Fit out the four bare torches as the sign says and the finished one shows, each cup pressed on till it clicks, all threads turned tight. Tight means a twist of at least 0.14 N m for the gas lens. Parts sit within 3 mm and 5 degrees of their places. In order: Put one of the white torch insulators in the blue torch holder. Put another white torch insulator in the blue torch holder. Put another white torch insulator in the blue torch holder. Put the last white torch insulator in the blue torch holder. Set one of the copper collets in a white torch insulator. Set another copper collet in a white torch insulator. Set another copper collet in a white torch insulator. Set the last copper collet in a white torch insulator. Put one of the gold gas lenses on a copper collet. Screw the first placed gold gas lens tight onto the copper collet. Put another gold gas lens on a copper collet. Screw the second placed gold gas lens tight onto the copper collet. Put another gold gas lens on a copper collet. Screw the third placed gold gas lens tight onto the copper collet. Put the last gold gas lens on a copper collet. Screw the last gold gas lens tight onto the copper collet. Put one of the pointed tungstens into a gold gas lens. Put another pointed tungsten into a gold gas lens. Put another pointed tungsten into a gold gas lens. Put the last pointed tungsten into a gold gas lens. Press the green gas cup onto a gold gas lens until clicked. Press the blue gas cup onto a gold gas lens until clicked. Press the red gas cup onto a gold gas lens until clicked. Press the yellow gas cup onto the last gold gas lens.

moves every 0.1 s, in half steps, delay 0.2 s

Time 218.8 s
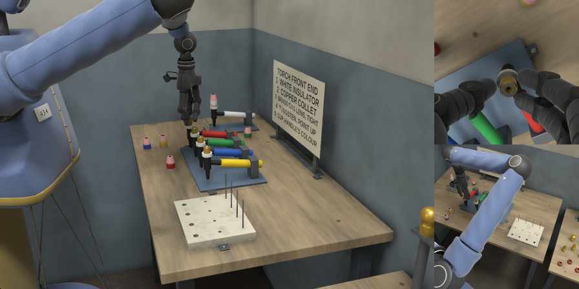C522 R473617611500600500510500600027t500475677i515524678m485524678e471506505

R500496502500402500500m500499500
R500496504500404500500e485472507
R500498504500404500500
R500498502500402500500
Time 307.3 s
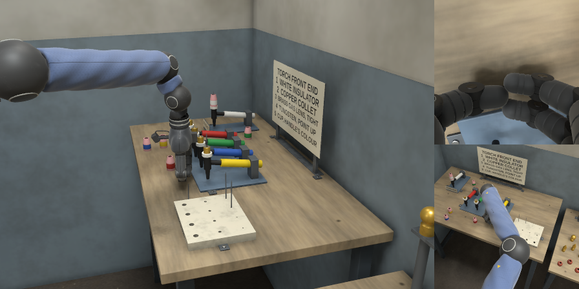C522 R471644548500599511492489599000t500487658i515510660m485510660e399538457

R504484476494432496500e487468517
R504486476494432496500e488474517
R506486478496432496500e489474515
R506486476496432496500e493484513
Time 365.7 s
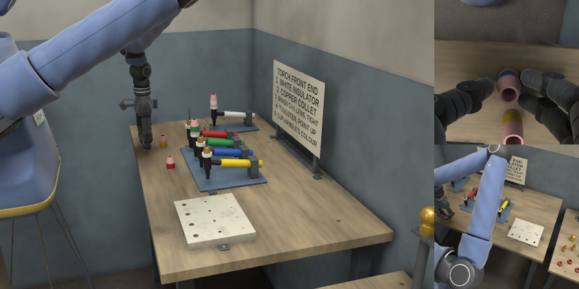C522 R431642620500600500474500597026t500476677i515524678m485523678e476504536

Rt500502500i500496500m500495500
Rt500500499i500495500m500500499
Rt500506498i500497499m500496499
Rt500512495i500494497m500493497
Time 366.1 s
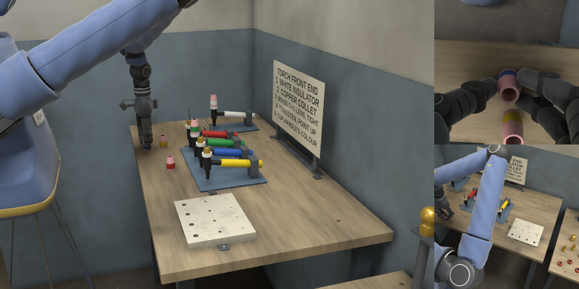C522 R431642620500600500474500597019t500478677i515520678m485520679e476504535

Rt500515495i500493497m500491497
Rt500511496i500494497m500492497
Ri500493498
hold
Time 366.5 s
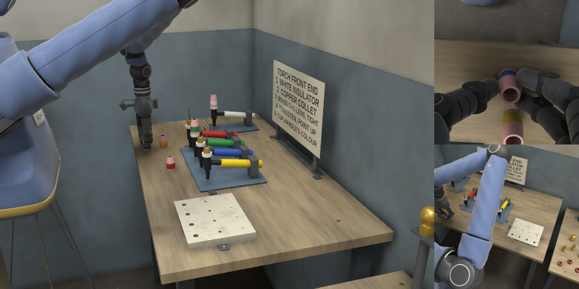C522 R431642620500600500474500597017t500481676i515520678m485519678e476504535

R498496502
R498482500
R500466498i500492497m500491497
R511450485t500510496i500491497e493466463
R529438470t500511496
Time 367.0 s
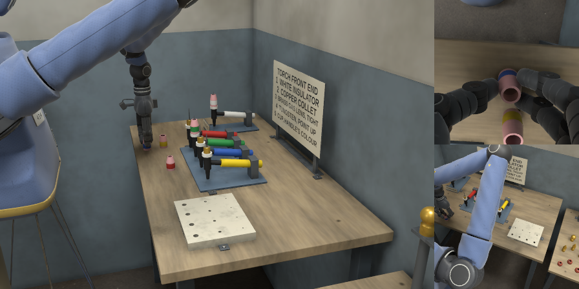C522 R431640620500600500474500597017t500481676i515521678m485519678e476502534

R544432458
R552434450t500512496i500490497m500490497
R559438445t500512495m500489496e498466407
R559440443t500513495i500489496m500488496e496468407
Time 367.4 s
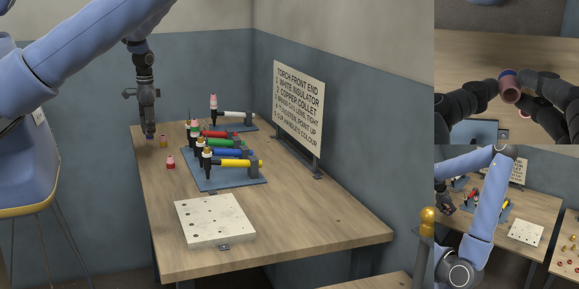C522 R438627613500600500474500597016t500481676i515520678m485519678e475493518

R559442443m500490497e494472409
R559444441i500488496m500492497e491476413
R561448441e489478415
R563448441e489482417
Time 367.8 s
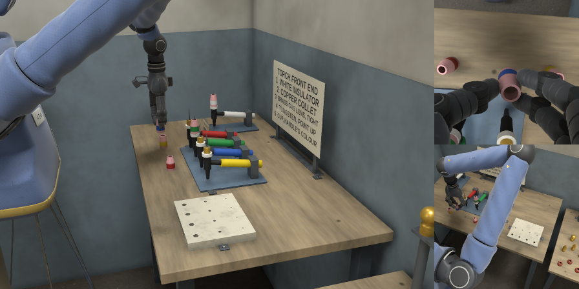C522 R452614600500600501474499597014t500482676i515520678m485517677e473487498

R563450439e487484419
R563452439e485486422
R563452439e482488426
R563454439e482490430
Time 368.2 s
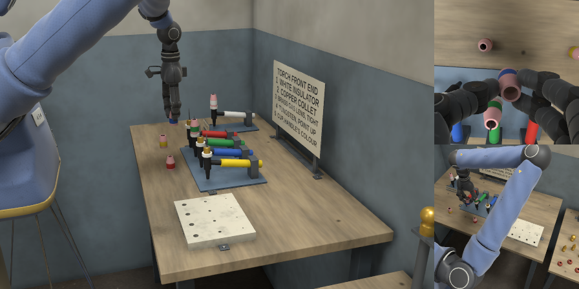C522 R465604587500600501474499597014t500482676i515520678m485517677e470483479

R561460439e483492436
R559466445e487494447
R544480460e493500463
R526494474e498504478
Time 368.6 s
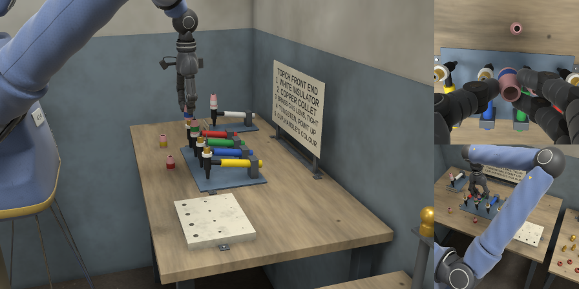C522 R478596575500600501474499597014t500482676i515520678m485517677e467481468

R511500489
hold
hold
hold
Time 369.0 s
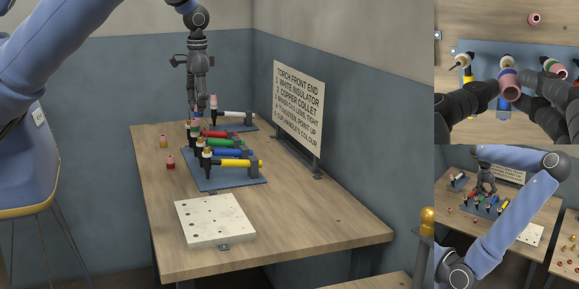C522 R485594568500600500474500597014t500482676i515520678m485517677e466481462

R498516500504500500500t500516493i500485494m500490496
R500536498506500501500t500526487i500477490m500482492
R500552498506500501500t500531484i500473488m500478490
R498554502t500531484i500473488m500477490e524530496
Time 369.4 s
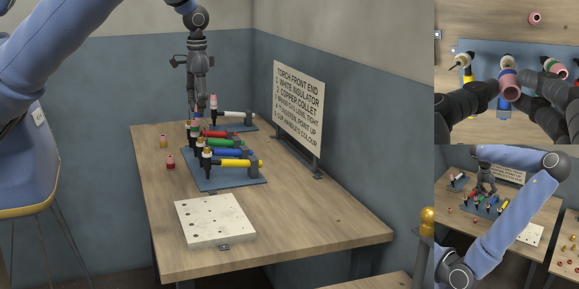C522 R485596568500600502474498597014t500482676i515520678m485517677e468485460

R496546502t500531484
R496534502i500472487
R496526502
R496520500
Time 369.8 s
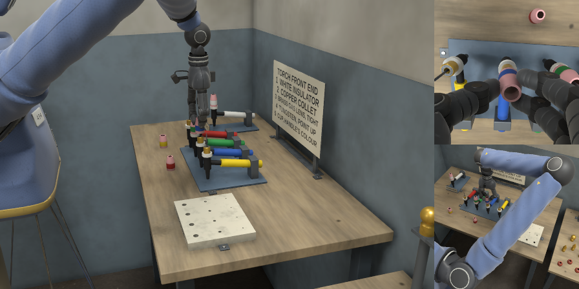C522 R485607568500600503474497596012t500483675i515520677m485516677e472490460

R498516500
R498514502
R498512504
R496512502
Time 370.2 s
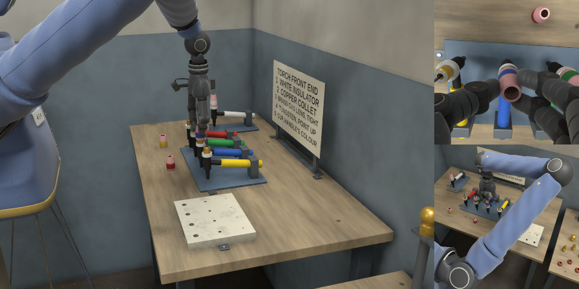C522 R485612567500600504474496596012t500483675i515520677m485516677e474492461

R496514502
R496516502
R498522502t500531483i500474489m500477489e508510505
R496526502
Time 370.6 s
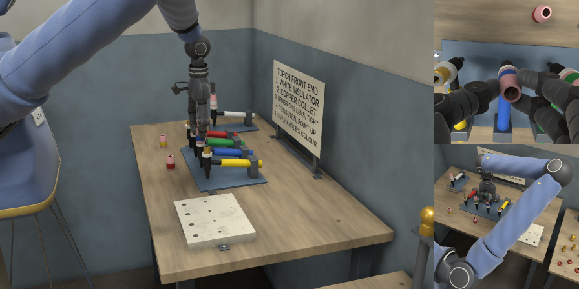C522 R485614567500600504474496596012t500483675i515520677m485516677e475493461

hold
hold
hold
R496516502
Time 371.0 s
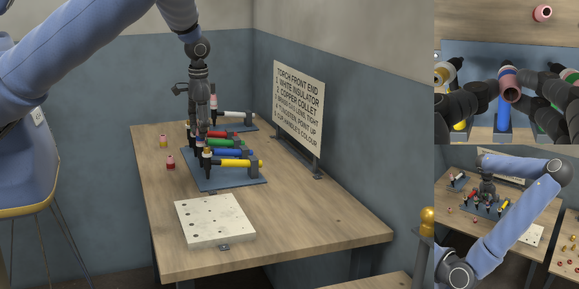C522 R485614567500600504474496596012t500483675i515520677m485515676e475493461

R496508502
R496504502
R496500502t500524489i500481493m500483493
R496498502t500509497i500493498m500494498
Rt500499500i500501500m500501500
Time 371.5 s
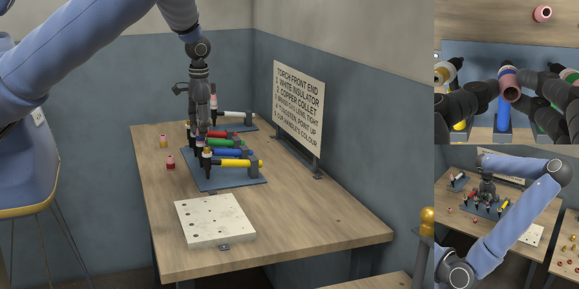C522 R485614567500600504474496596012t500483675i515520677m485515676e474493461

Rt500498500i500502500m500502500
Rt500497500i500503500m500503500
Rt500497500i500504500m500504500
Rt500493500i500507500m500509501
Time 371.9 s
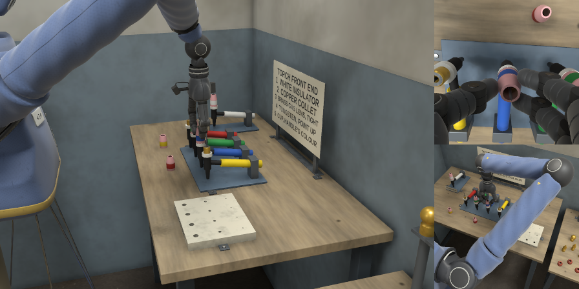C522 R485614568500600504474496596018t500479676i515522677m485517676e474493461

Rt500492500m500511501
Rt500494501i500503501m500510502
Rm500504501
R498496502
